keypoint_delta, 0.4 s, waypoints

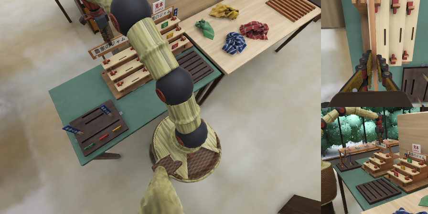R -321 637 683, 0 100 -1, 57 -1 -82, 9. Base. Camera 911, 0 93 36, 100 0 0

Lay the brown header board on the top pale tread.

R507511550505500495495501509 B500500500
